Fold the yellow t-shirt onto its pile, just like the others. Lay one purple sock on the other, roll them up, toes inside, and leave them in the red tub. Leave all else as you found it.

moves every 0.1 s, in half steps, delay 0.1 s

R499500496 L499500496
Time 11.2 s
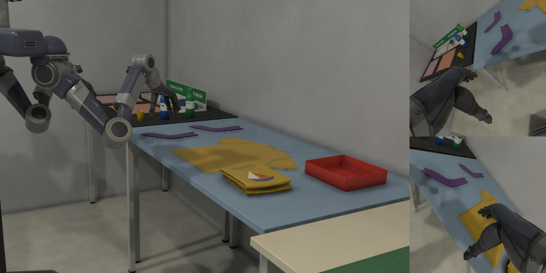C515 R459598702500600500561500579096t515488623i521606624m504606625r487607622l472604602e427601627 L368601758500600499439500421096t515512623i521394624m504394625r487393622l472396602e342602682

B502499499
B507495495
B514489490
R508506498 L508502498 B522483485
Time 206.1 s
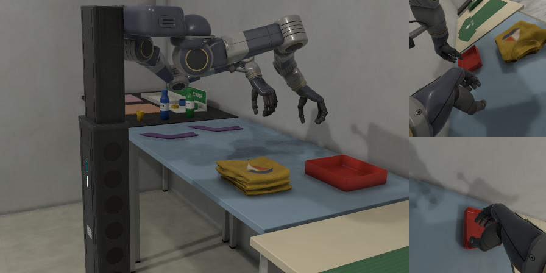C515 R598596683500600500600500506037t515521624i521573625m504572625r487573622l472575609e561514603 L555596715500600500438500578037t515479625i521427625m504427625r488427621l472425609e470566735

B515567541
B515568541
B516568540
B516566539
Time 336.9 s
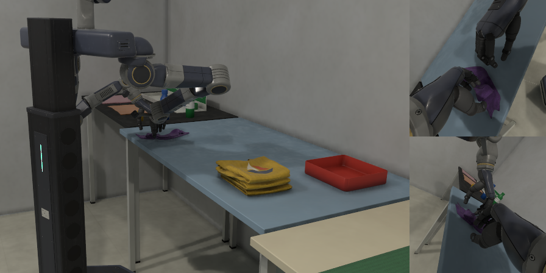C515 R445632757493591542487458590020t515529624i521564625m504565625r487565622l472567609e512560677 L435632781496600500400496508046t515483624i521424625m504422625r488425622l472424609e351616754

L523500500500498508500
L520504498500498508500m500499500
L518508499502496508500l500498500
L516510500502498508500
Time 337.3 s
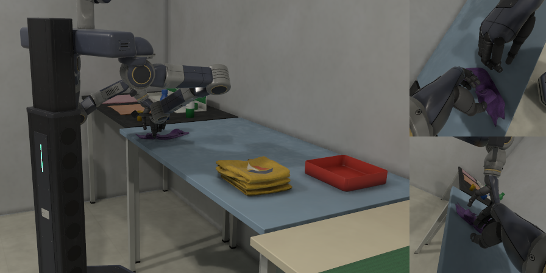C515 R445632757493591542487458590020t515529624i521564625m504565625r487565622l472567609e512560677 L440632781489599500401489506046t515484624i521422625m504422625r488422622l472420609e355612761

L512510499502500506500
L508512498501500504500
L503516497499500504500
L501518498
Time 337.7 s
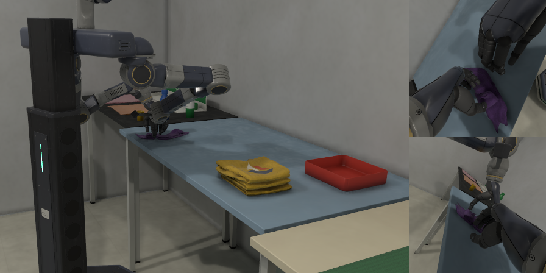C515 R445632757493591542487458590020t515529624i521564625m504565625r487565622l472567609e512560677 L442635782484599501401484506047t515484624i521422625m504422625r488422622l472420609e358611763

L501516498
L499510498
hold
hold
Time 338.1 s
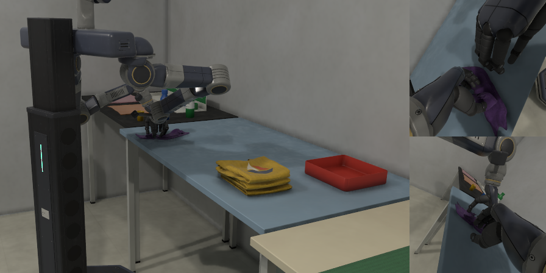C515 R445632757493591542487457590020t515529624i521564625m504565625r487565622l472567609e512560677 L443638781484599501401484506046t515484624i521423625m504422625r488422622l472420609e358612762

L496488499500500492500t500492500i500508500m500508500r500508500l500509500
L490476501500500484500t500497500i500501500m500500501r500506500l500506500
L487476499500500479500t500493499i500503500m500501500r500505500l500505500
L485482498500500479500t501489498i500504499m500502499r500504500l500503500
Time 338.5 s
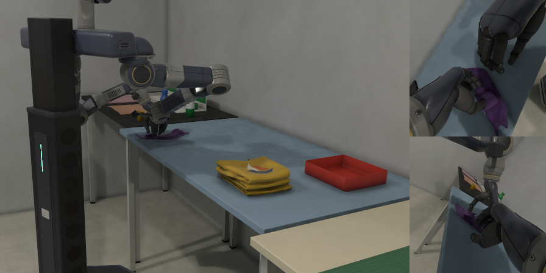C515 R445632757493591542487458590020t515529624i521564625m504565625r487565622l472567609e512560677 L442635782492600501400492506039t515480624i521426625m504425625r488427622l472426609e356613760

L479488500498500478500t500498500i500503500m500504499l500504500
L473494499498500478500t500499501i500504500m500505500r500504500
L466498499498500480500t499501502i500502501m500504501
L465500500499500482500t500499501i500503501m500504501
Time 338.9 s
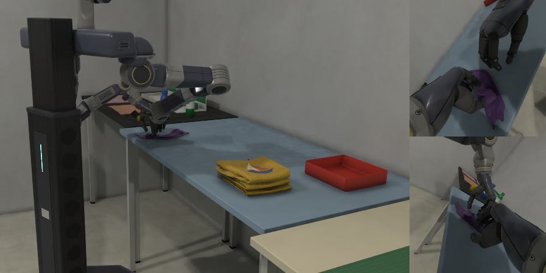C515 R445632757493591542487458590020t515529624i521564625m504565625r487565622l472567609e512560677 L437633782509600500401509506031t515475624i521430625m504429625r488431622l472430609e351618750

L466504499498500486500t500498500i500501500m500501500
L473508499499500488500t501492498i500505499m500503499
L481510499499500490500t500500499i500501500m500501500
L487512499499500490500t500501500
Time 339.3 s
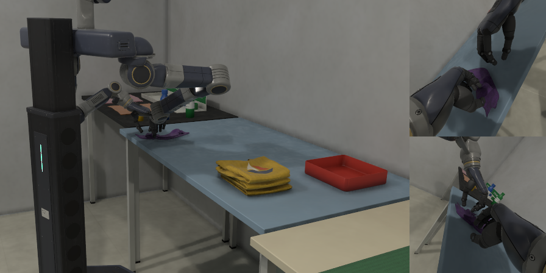C515 R445632757493591542487458590020t515529624i521564625m504565625r487565622l472567609e512560677 L431634782521598499402521505023t516471624i521434625m504432625r488432622l472430609e349623738

L493514498500500492500
L496512499500500494500
L498512499500500494500
L498512499498500494500
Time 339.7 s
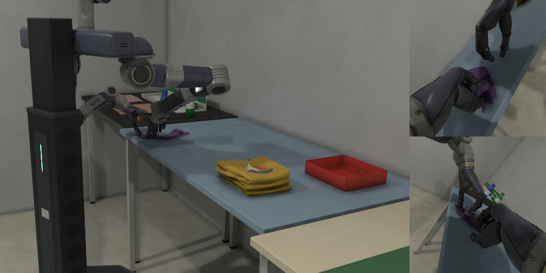C515 R445632757493591542487458590020t515529624i521564625m504565625r487565622l472567609e512560677 L430637782527596499404527505026t515473624i521433626m504432625r488432622l472430609e350625731

L498506499
hold
hold
Lt500502501
L503502497501500502500t500511501i500492500m500492500r500492500l500492500
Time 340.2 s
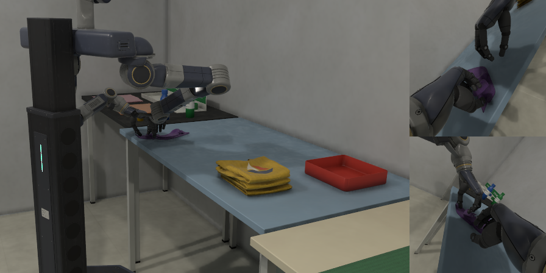C515 R445632757493591542487457590020t515529624i521564625m504565625r487565622l472567609e512560677 L430638782529596498404529505025t515472624i521433626m504432625r488432622l472430609e350625729

L510502497500500508500t500520500i500485500m500486500r500489500l501488500
L514502498502500514500t500522499i500487500r500489500l501490500
L512504499502500514500t500521499r500492500l501494500
L512504499499500513500t500517499l500496500e491490536
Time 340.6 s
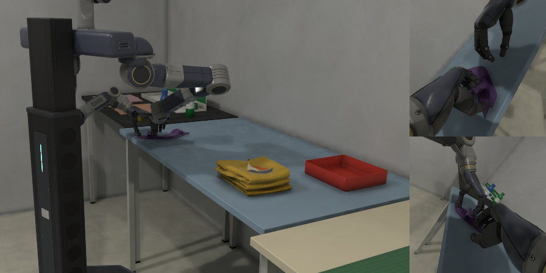C515 R445632757493590542487457590020t515529624i521564625m504565625r487565622l472567609e512560677 L432638782522598499403522506051t515486624i521419626m504420626r488421622l473419609e350624733

L512506497499500513500
L510506497501500512500
L506506498501500512500t500504500
L502504499500500508500t500501501
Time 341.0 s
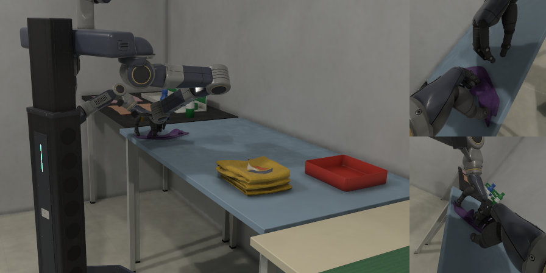C515 R445632757493591542487457590020t515529624i521564625m504565625r487565622l472567609e512560677 L434638782512599499401512506063t515497623i521419626m504419625r488418622l473416609e349622741

L499502498501500504500t500499501
Lt500497501
Lt500496500
Lt500495500
Lt500494500
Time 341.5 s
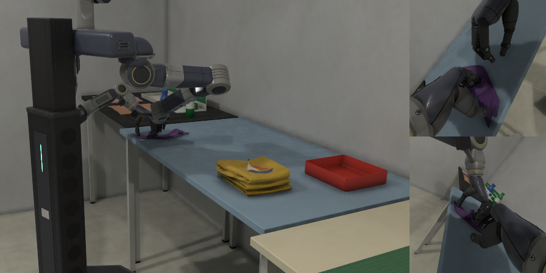C515 R445632757493591542487457590020t515529624i521564625m504565625r487565622l472567609e512560677 L434639782509600500401509506062t515495624i521419626m504419625r488418622l473415609e349621743

Lt500494500
Lt500494500
hold
Lt501496500
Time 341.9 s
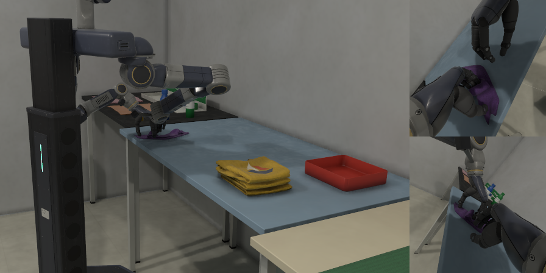C515 R445632757493591542487457590020t515529624i521564625m504565625r487565622l472567609e512560677 L434639782509600500401509506056t515490624i521418626m504419625r488418622l473415609e349621743

hold
hold
hold
L498502499500500506500t500502501i500497500m500497500r500497500l500498500
L496502499499500513500t500512501i500489500m500489500r500489500l500493499
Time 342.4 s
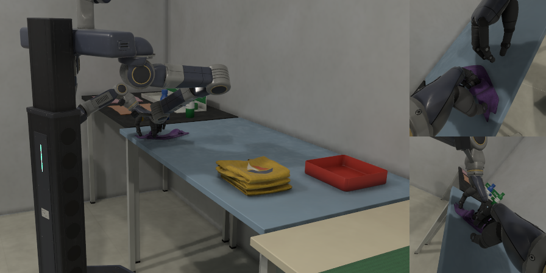C515 R445632757493591542487457590020t515529624i521564625m504565625r487565622l472567609e512560677 L434639782508600500401508505053t515486624i521418626m504418625r488418622l473415609e349621743

L496500499501500512500t500524499i500480499m500479499r500484499l500487496
L496500499501500510500t501526497i500478498m500475499r500482500l500487495
L491500498t500516498i500483497m500478498r500487500l500489495
L487500497t500504499i500490496m500486498l500494497
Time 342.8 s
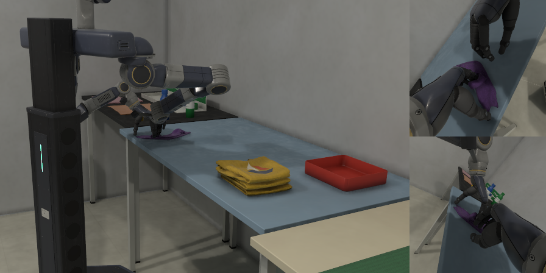C515 R445632757493591542487458590020t515529624i521564625m504565625r487565622l472567609e512560677 L433639782500600500400500506096t516510623i521396625m504395625r487400622l472402605e349619747

L483500499i500496498
L479500500t500497501i500499499m500498500
L475500501t500498501i500499499m500502501
L475500501i500499499m500505501
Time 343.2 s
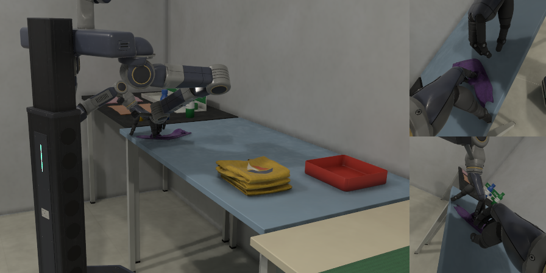C515 R445632757493591542487458590020t515529624i521564625m504565625r487565622l472567609e512560677 L429639782500600500400500506096t515511624i521393624m504386623r487395622l472398603e348620745

L477500500i500499499m500506501
L477500500i500499499m500507501
L477500500500500500500m500506501
L477502500501500498500m500506501
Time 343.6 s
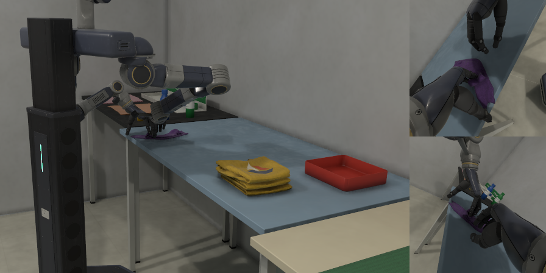C515 R445632757493591542487457590020t515529624i521564625m504565625r487565622l472567609e512560677 L424639782500600500400500506096t515510624i521396625m504392624r487395622l472398603e347621742

L482502501i501497499m500505501
L485502500499500498500m500505501
L490504501499500496500
L494504500500500492500
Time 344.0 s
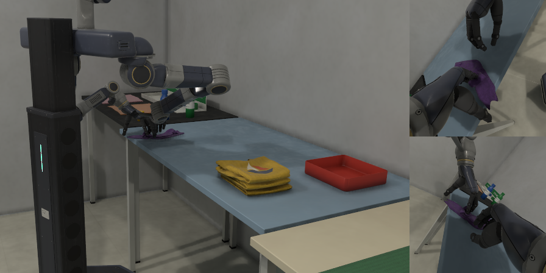C515 R445632757493591542487457590020t515529624i521564625m504565625r487565622l472567609e512560677 L420639783503600500400503506096t515510624i521396625m504396625r487395622l472398603e346623738

L494508500499500488500
L493510498498500486500
L496510499499500482500
L498510499500500479500i500499500
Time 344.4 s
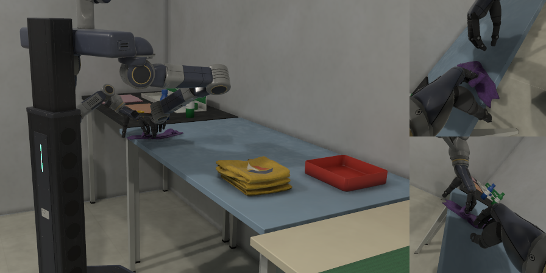C515 R445632757493591542487458590020t515529624i521564625m504565625r487565622l472567609e512560677 L420641783514599499401514506096t515510624i521396625m504397625r487395622l472398603e348624731

L498508499
L498504499499500498500
L500500500i499500500
Lm500501501
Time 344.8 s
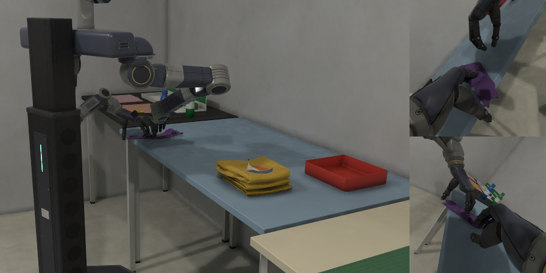C515 R445632757493591542487457590020t515529624i521564625m504565625r487565622l472567609e512560677 L420642783522598499403522506096t515510624i521395624m504397625r487395622l472398603e350626726

L499500498500498500500t500494501i499507501m500505500r500503500l500501501
L500500492499488498500t500486501i500511501m500512500r500511500l500507503
L503500487501480496500i500513501r500511500
L503500487500478494500t500490499i500512500m500512500r500511500l500506503
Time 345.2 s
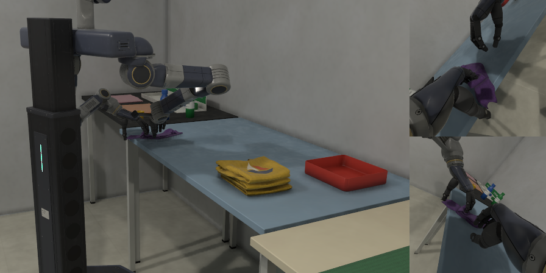C515 R445632757493591542487458590020t515529624i521564625m504565625r487565622l472567609e512560677 L420642782523597500403523500083t515501625i521403625m504403625r488402622l472402605e351626723

L503500489501480496500t500501500i500502500m500501500l500505503
L504500491501480498500t500495500i500504500m500503500r500507500l500508503
L506500490499482498500t500499500i501500500m500501500l500502501
L507500494499486498500t500493500i500503500l500504501
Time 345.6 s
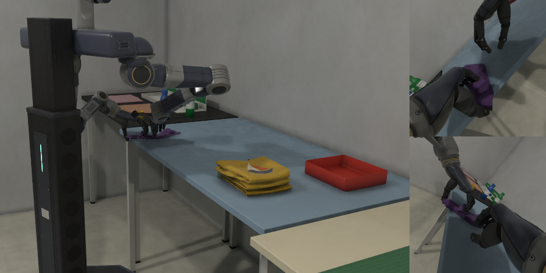C515 R445632757493591542487458590020t515529624i521564625m504565625r487565622l472567609e512560677 L421642780527596504405527485071t515495625i521409625m504409625r488412622l472410609e361627710

L505500496501492498500t500491500i500504500m500502500
L506498498500496500500t499500500i500501500m500501500r500502500l500504501
L506496500499498504500t500497500i500503500m500503500r500503500l500503500
L506494500498498509500t500504500m500503500r500499500l500499500
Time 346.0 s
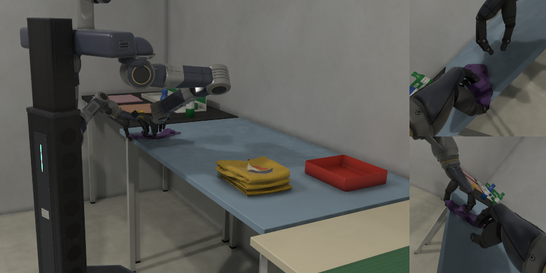C515 R445632757493591542487457590020t515529624i521564625m504565625r487565622l472567609e512560677 L423641780527596506406528479063t515490625i521412625m504411625r488415622l472413609e364626706

L508492498497498513500m500504500
L506490498497500519500l500498500
L506490500496500522500e445500578
L504494499496500514500e460498557
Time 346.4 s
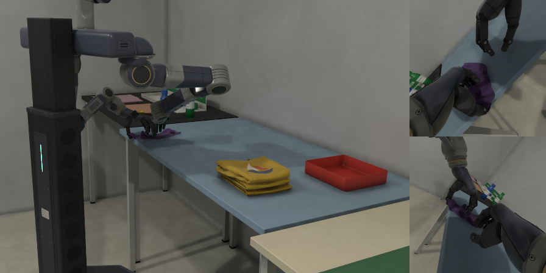C515 R445632757493590542487457590020t515529624i521564625m504565625r487565622l472567609e512560677 L424640780515599504404515478063t515492625i521414625m504414625r488413622l472411609e358627713

Lm500499500
L499500498500500500500i500499500
hold
hold
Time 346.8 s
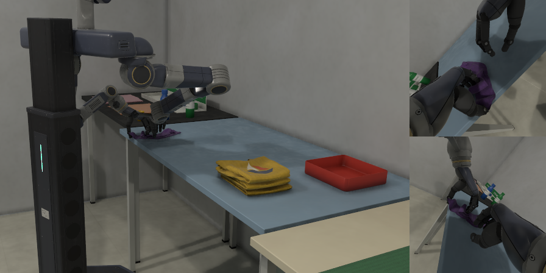C515 R445632757493591542487457590020t515529624i521564625m504565625r487565622l472567609e512560677 L424639780511599503403511477063t515492625i521414625m504414625r488413622l472412609e353627721

L499494498499502504500t500493499i500505500m500505500r500505500l500507500
L499486498497502511500t500491499l500509500
L499484498496502516500t500496500i500505500m500505500l500503499
L499486498496504516500t500496500i500505500m500505500r500505500l500503499
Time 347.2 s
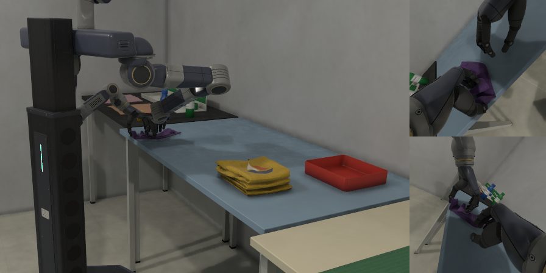C515 R445632757493591542487457590020t515529624i521564625m504565625r487565622l472567609e512560677 L424638780505600501402505478053t515486624i521418625m504418625r488418622l472419610e350626726

L501484498496504516500t500501500i500501500m500501500r500506500l500502500
L504482499499504517500t500496500i500502500l500504500
L508484498499504517500t500499500i500502500m500502500r500501500l500501500
L512486497496504516500t500497500m500502500r500503500l500503500
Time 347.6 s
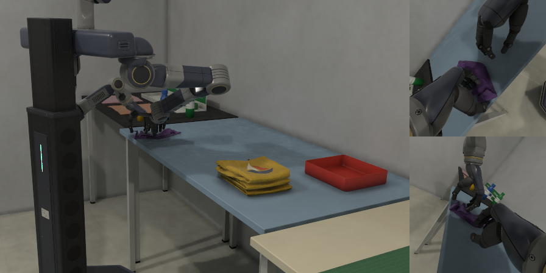C515 R445632757493591542487457590020t515529624i521564625m504565625r487565622l472567609e512560677 L424634780492600499402492482049t515484624i521421625m504420625r488423622l472422609e347621741

L514486498496504516500t499500500m500503500r500499500l500499500
L516486500498504515500t500496500i500502500m500501500r500504500l500503500
L521490500497504513500t500501500i500501500m500501500r500498500l500498500
L521492500499504511500t500501500
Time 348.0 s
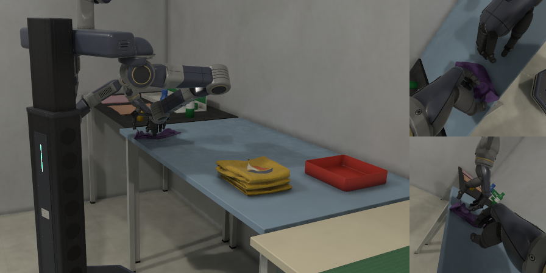C515 R445632757493591542487458590020t515529624i521564625m504565625r487565622l472567609e512560677 L428631780480598497403480485044t515482624i521423625m504423625r488425622l472423609e350616755

L512494499500504506500
hold
hold
hold
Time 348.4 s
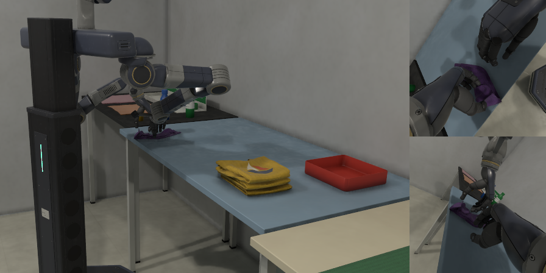C515 R445632757493591542487458590020t515529624i521564625m504565625r487565622l472567609e512560677 L430631780476597497404475487045t515483624i521424625m504423625r488423622l472421609e353612761

hold
L487500497502500491500
L476500494502502485500
L476502494501502483500
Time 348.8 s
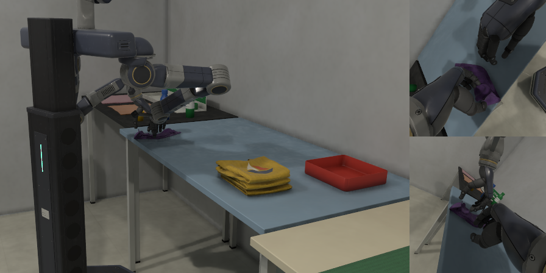C515 R445632757493591542487458590020t515529624i521564625m504565625r487565622l472567609e512560677 L428631780480598497403480487045t515483624i521424625m504423625r488422622l472421609e352614758

L480504495503502482500e474522451
L482510497503502481500
L484516496501502481500
L487516497501502483500
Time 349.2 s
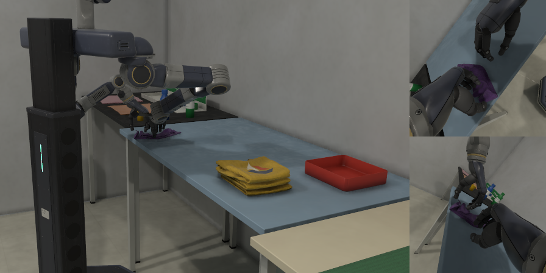C515 R445632757493591542487457590020t515529624i521564625m504565625r487565622l472567609e512560677 L424633779494600499401494488045t515483624i521424625m504423625r488422622l472421609e346619746

L491514496502502485500
L497510497503502489500
L504506499502500491500
L506504500
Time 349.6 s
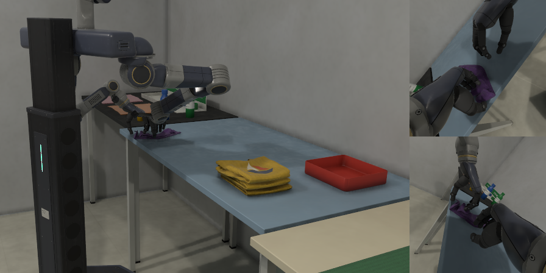C515 R445632757493591542487458590020t515529624i521564625m504565625r487565622l472567609e512560677 L424636779505600501401505490045t515483624i521424625m504423625r488422622l472421609e347624733

L508504500499500498500
L510500499500500500500
L514498498501500502500
L516496500499500504500
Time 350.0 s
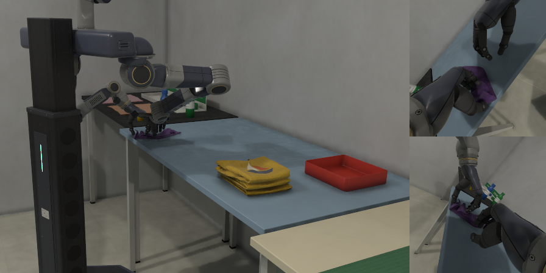C515 R445632757493591542487458590020t515529624i521564625m504565625r487565622l472567609e512560677 L426636779506600501401506490045t515483624i521424625m504423625r488422622l472421609e347624733

L519494501499500504500
L519494501
L519494501
L518494499
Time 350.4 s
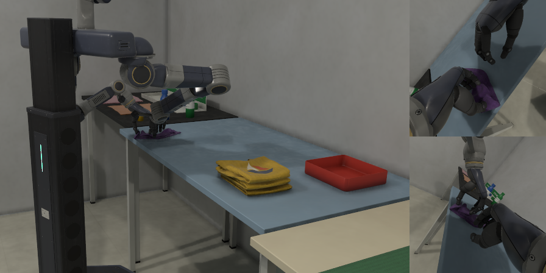C515 R445632757493591542487458590020t515529624i521564625m504565625r487565622l472567609e512560677 L430635779503600500401503490045t515483624i521424625m504423625r488422622l472421609e347622740

L516496500
L515498500501500498500
L515500500501500496500
L512502499500500494500
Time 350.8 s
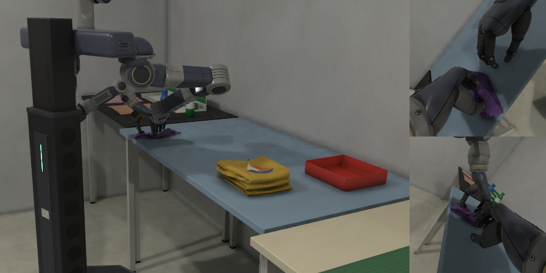C515 R445632757493591542487458590020t515529624i521564625m504565625r487565622l472567609e512560677 L434635780504600501401505490045t515483624i521424625m504423625r488422622l472421609e348621744

L508502500502500491500
L506502500502500491500
L504502499500500494500
L501502498500500494500
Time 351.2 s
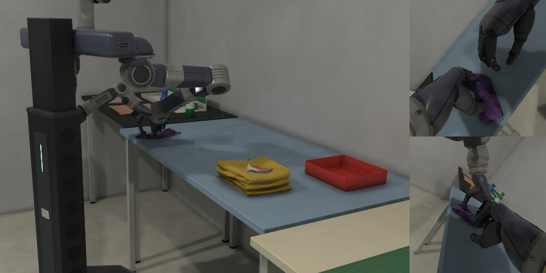C515 R445632757493591542487458590020t515529624i521564625m504565625r487565622l472567609e512560677 L437636780510599501401510490045t515483624i521424625m504423625r488422622l472421609e349622741

L499502498502500493500
hold
hold
L495494497498502509500t500496500i500503500m500504500r500504500l500503500
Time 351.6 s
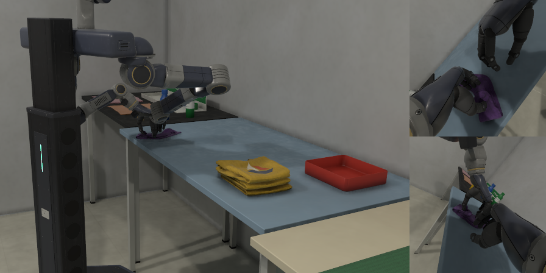C515 R445632757493591542487457590020t515529624i521564625m504565625r487565622l472567609e512560677 L437636780514599502401514490045t515483624i521424625m504423625r488422622l472421609e349623738

L493490496498504515500i500502500m500501500r500506500l500506500
L491490496499504513500t500497500i500503500m500503500r500503500l500503500
L489494497498502509500t500497500i500502500m500501500r500505500l500505500
L487496497t501493499i500504499m500502500r500504500
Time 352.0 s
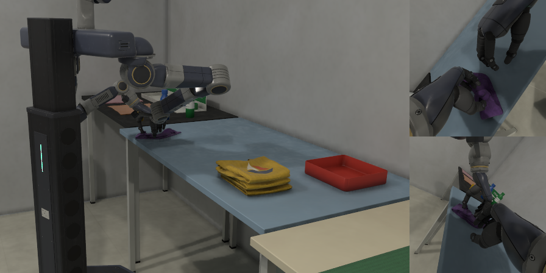C515 R445632757493591542487458590020t515529624i521564625m504565625r487565622l472567609e512560677 L435635780505600501400505492039t515480624i521426625m504426625r488427622l472425609e348621744

L484500496500500500500t500499500i501500500r500499500l500498500
L484502496501500496500t500502500i500499500
L486504496500500494500
L489506497500500494500
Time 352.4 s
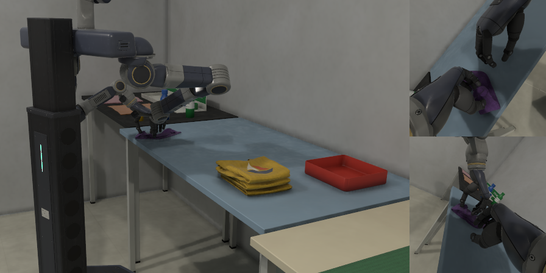C515 R445632757493591542487458590020t515529624i521564625m504565625r487565622l472567609e512560677 L432635779506600500400506492036t515478624i521427625m504427625r488427622l472424609e348621742

L493510498501500496500e495504483
L498514499501500498500
L498514499
L499508498
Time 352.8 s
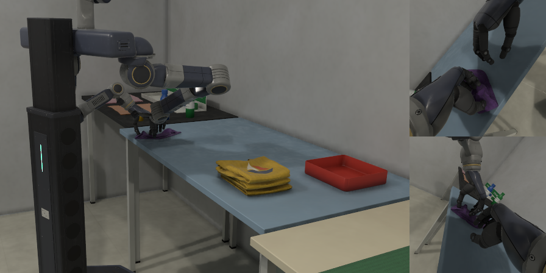C515 R445632757493591542487458590020t515529624i521564625m504565625r487565622l472567609e512560677 L431637779509600501401509492038t515480624i521427625m504427625r488426622l472424609e347623737

hold
hold
L498500499
L498500499501502502500t500505500i500495500m500495500r500495500l501496500
L501498498497502513500t500507500i500494500m500494500r500494500l501495500
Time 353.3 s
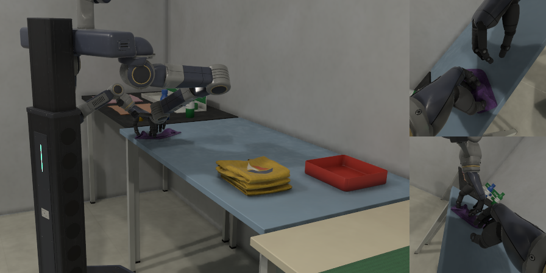C515 R445632757493591542487458590020t515529624i521564625m504565625r487565622l472567609e512560677 L431638779509600501401509492038t515480624i521427625m504427625r488426622l472424609e347623736

L502494499496500524500t500508500
L498494501499500519500t500504500l500498500
L495496497t500501500
L493498496501500498500t500499500
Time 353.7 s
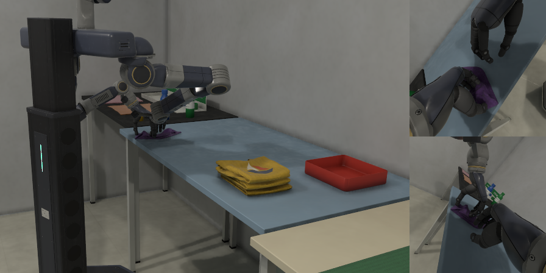C515 R445632757493591542487458590020t515529624i521564625m504565625r487565622l472567609e512560677 L431638779496600500400496493051t515487624i521421625m504421625r488421622l473419609e347620746

L493500496502500491500
L493504498501500483500t500499500
L494506500500500477500
L496504499500500485500
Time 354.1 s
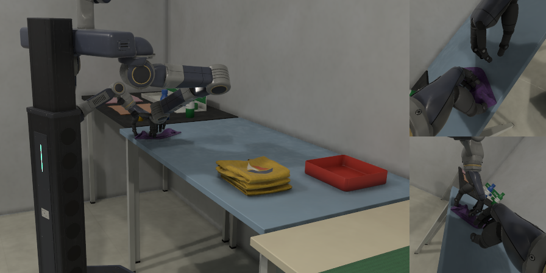C515 R445632757493591542487458590020t515529624i521564625m504565625r487565622l472567609e512560677 L429638779505600500400505493050t515486624i521421625m504421625r488421622l473419609e347622739

hold
L499500498502500499500
hold
hold
